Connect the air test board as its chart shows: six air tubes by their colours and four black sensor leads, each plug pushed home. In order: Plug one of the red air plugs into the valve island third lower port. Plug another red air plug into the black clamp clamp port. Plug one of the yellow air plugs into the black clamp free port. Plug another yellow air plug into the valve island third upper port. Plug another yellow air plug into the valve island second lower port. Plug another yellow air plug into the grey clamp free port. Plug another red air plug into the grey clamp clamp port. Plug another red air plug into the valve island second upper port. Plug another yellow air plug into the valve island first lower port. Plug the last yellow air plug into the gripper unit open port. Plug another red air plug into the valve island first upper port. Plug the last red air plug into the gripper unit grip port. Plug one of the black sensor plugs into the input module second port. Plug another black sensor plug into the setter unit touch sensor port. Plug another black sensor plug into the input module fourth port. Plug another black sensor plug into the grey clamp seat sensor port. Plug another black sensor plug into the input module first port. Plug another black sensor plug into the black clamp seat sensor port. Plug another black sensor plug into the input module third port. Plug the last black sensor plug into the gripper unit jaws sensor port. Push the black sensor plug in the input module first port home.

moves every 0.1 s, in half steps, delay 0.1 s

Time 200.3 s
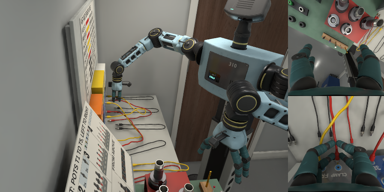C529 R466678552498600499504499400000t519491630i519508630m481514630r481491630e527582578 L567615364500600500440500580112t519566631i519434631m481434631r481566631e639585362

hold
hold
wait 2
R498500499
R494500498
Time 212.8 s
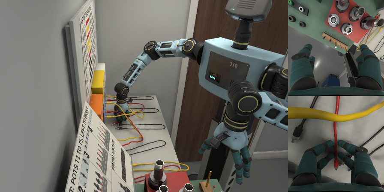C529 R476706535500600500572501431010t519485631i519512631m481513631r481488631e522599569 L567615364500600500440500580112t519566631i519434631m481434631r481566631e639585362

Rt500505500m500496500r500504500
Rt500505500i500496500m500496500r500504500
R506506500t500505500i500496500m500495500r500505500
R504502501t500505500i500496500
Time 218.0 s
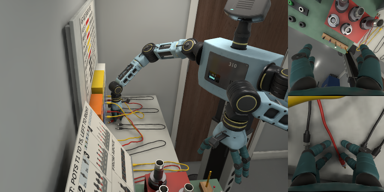C529 R468705538503600501537500407023t519480631i519519631m481519631r481481631e520602566 L567615364500600500440500580112t519566631i519434631m481434631r481566631e639585362

hold
hold
hold
hold
Rt500488500i500513500m500513500r500487500
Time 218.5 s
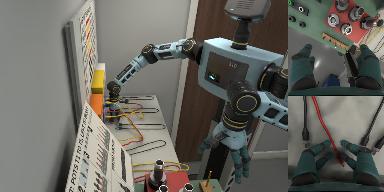C529 R466705538502600500530500405023t519480631i519519631m481519631r481481631e519603564 L567615364500600500440500580112t519566631i519434631m481434631r481566631e639585362

Rt500487500i500514500r500486500
Ri500512500m500512500
R501498498500502500500t500495500m500506500
R496498499500508503500
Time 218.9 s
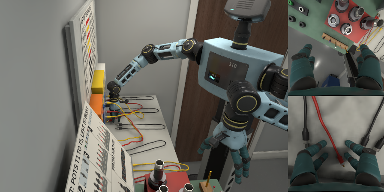C529 R466705538502600500530500405047t519468631i519532631m481531631r481468631e519603564 L567615364500600500440500580112t519566631i519434631m481434631r481566631e639585362

R488498495499514507500
R483498495499514507500
R483498495
hold
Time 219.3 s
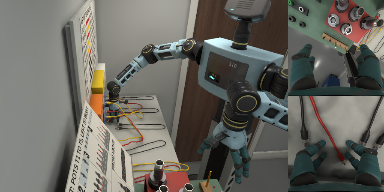C529 R463705537500600500524500403049t519467631i519533631m481533631r481467631e519604563 L567615364500600500440500580112t519566631i519434631m481434631r481566631e639585362

R497498497500500500500
hold
hold
hold
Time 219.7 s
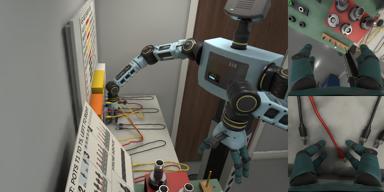C529 R462705537500600500523500403049t519467631i519533631m481533631r481467631e518604563 L567615364500600500440500580112t519566631i519434631m481434631r481566631e639585362

Rt500505500i500495500m500496500r500505500
R502500501
Rt500501500i500499500m500499500r500501500
Rt500505499i500492499m500492499r500507499
Rt500501500i500499500m500499500r500501500
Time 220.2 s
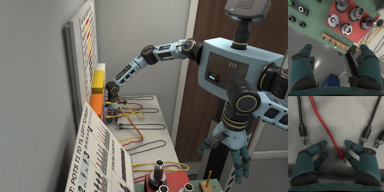C529 R462705537500600500523500403043t519471631i519529631m481530631r481470631e518604562 L567615364500600500440500580112t519566631i519434631m481434631r481566631e639585362

Rt500506499i500493499m500493499r500507499
Rt500504500i500497500m500497500r500503500
Rt500504499i500494499m500494499r500506499
Rt500509498i500486497m500486497r500514497
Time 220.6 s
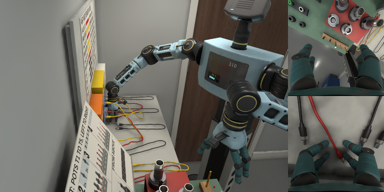C529 R462705537500600500523500403032t519476631i519524630m481525630r481475630e518604562 L567615364500600500440500580112t519566631i519434631m481434631r481566631e639585362

Rt500502500i500497500m500497500r500503500
Rt500507499i500490498m500490498r500510498
Rt500498502i500503502m500503502r500497502
Rt500503499i500495499m500495499r500505499
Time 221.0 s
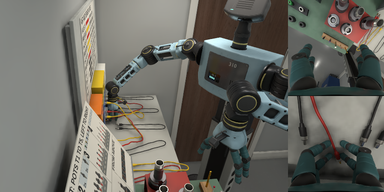C529 R462705537500600500523500403018t519482630i519516629m481517629r481484629e518604562 L567615364500600500440500580112t519566631i519434631m481434631r481566631e639585362

Rt500498501i500504502m500503502r500496502
Rt500505499i500494499m500493499r500506499
Rt500498501i500503501m500503501r500497501
Rt500504499i500493498m500493498r500507498
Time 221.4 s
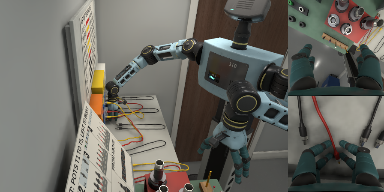C529 R462705537500600500523500403015t519483630i519514630m481515630r481485630e518604562 L567615364500600500440500580112t519566631i519434631m481434631r481566631e639585362

R501502498t500498501i500504501m500504501r500496501
R500506500i500504501
R500508500r500495502
Rm500503501
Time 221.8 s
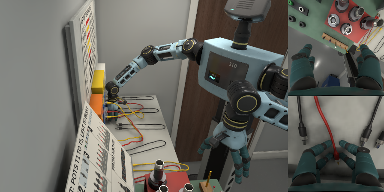C529 R462706537500600500523500403016t519483630i519516630m481516630r481483630e518605562 L567615364500600500440500580112t519566631i519434631m481434631r481566631e639585362

Rt500497501m500503501
Ri500504501m500503501
Rt500497501m500504501r500498501
Rt500496502i500505502
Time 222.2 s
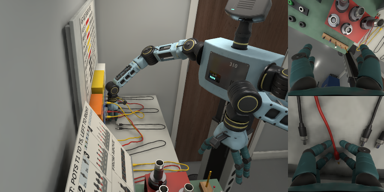C529 R462706537499600500523500403017t519483630i519516630m481517630r481483631e518605562 L567615364500600500440500580112t519566631i519434631m481434631r481566631e639585362

Rr500497501
R503510500i500505502m500504502
R502512501t500503501i500498501m500498501r500504501
Rt500504500i500496500m500496500
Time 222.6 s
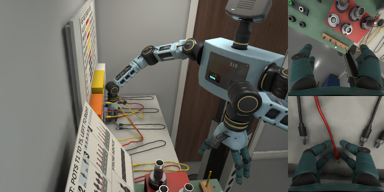C529 R462705537499600500523500403018t519483631i519517631m481518631r481482631e518605562 L567615363500600500440500580112t519566631i519434631m481434631r481566631e639585362

Rt500505500m500495500r500505500
Rt500505500i500494500m500494500r500506500
Rm500494500
R503514497t500506498i500492497m500491497r500510496
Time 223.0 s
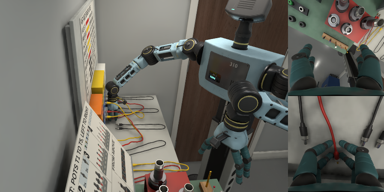C529 R462705537499600501523501403011t519486632i519513631m481515632r481486632e518605562 L567615364500600500440500580112t519566631i519434631m481434631r481566631e639585362

R503514497t500513495i500484493m500482493r500518492
R503510497t500516492i500479489m500477488r500524488
R502504501t500513494i500483491
R502498501i500483491m500478489
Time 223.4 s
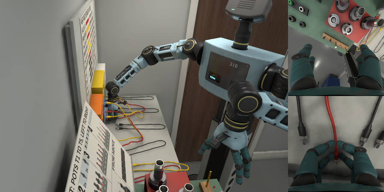C529 R462706537499600500523500403001t519491630i519508629m481513630r481489631e518605562 L567615363500600500440500580112t519566631i519434631m481434631r481566631e639585362

R504492501
R516486503
R531482504
R551478505
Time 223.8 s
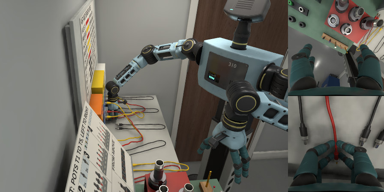C529 R464704537499600500523500403001t519491630i519508629m481513630r481489631e519602564 L566615364500600500440500580112t519566631i519434631m481434631r481566631e639585362

R563478507
R550482507
hold
hold
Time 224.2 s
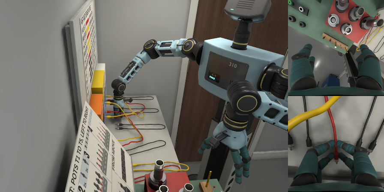C529 R472701538499600500523500403001t519491630i519508629m481513630r481489631e522597570 L567615364500600500440500580112t519566631i519434631m481434631r481566631e639585362

hold
hold
hold
R503512500501500496500
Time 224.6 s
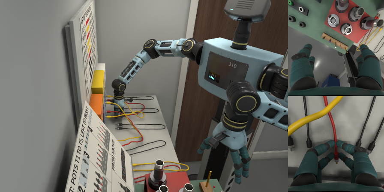C529 R472701538499600500523500403001t519491630i519508629m481513630r481489631e522597570 L567615364500600500440500580112t519566631i519434631m481434631r481566631e639585362

R502526501502500491500t500510496i500486494m500482492r500518492
R500530500502500491500t500508497i500489495m500485494r500516493
R500526500t500507497i500491496m500487495r500514494
R501516498t500506498i500492497m500488496r500512495
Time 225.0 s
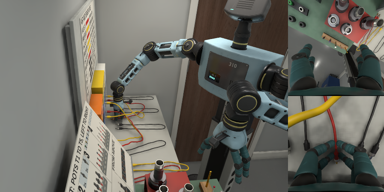C529 R472705538504600501523500403001t519491630i519508629m481513631r481489631e521600568 L567615364500600500440500580112t519566631i519434631m481434631r481566631e639585362

R503514500t500505498i500493497m500489496r500511496
Ri500494497
Rm500490496r500510496
Rt500504499i500495498m500491497
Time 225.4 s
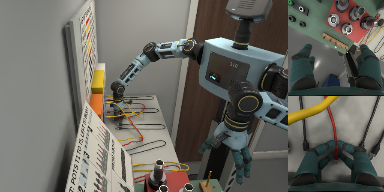C529 R472705538503600501523500403002t519491630i519509629m481513630r481489631e521601567 L567615364500600500440500580112t519566631i519434631m481434631r481566631e639585362

Rr500510497
Rr500509497
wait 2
Rt500507497i500490496m500486495r500515495
Rt500512494i500483491m500479491r500522490
R502510501t500513493i500482491m500478490r500523489
R502506501
R502500501i500482491
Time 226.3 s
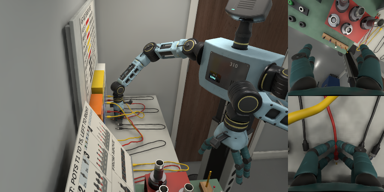C529 R472705538503600501523500403001t519491630i519508629m481512630r481488630e521601567 L567615363500600500440500580112t519566631i519434631m481434631r481566631e639585362

R502492501
R502478501
R503466503
R504470501
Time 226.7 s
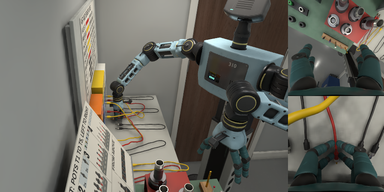C529 R471704538504600501523500403001t519490630i519508629m481513631r481489630e521600567 L566615364500600500440500580112t519566631i519434631m481434631r481566631e639585362

hold
hold
hold
hold
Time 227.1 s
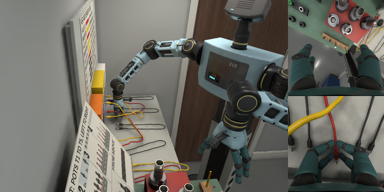C529 R472701538504600501523500403001t519490630i519508629m481513631r481489630e521598569 L567615364500600500440500580112t519566631i519434631m481434631r481566631e639585362

R481508497499502502500
R464518495497504503500
R453522493
R456520493500502503500i500483491
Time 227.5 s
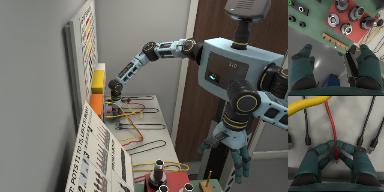C529 R468703538503600500522499402001t519490630i519508629m481513631r481489630e520600567 L567615364500600500440500580112t519566631i519434631m481434631r481566631e639585362

R470512495t500508496i500490495m500484493r500515493
Rt500497499i500503499m500497498r500501498
Rt500490500i500512501m500507500r500492500
Rt500489501i500514502m500508500r500490500
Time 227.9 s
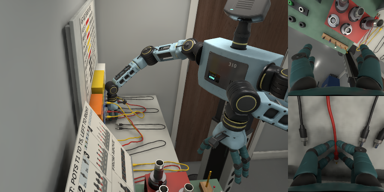C529 R463705537503600500522500402006t519488630i519510629m481514631r481487630e518605562 L567615364500600500440500580112t519566631i519434631m481434631r481566631e639585362

Rm500509501r500490501
Ri500506502m500505501r500495501
Rm500502500
Rr500501500
Ri500499500m500499500
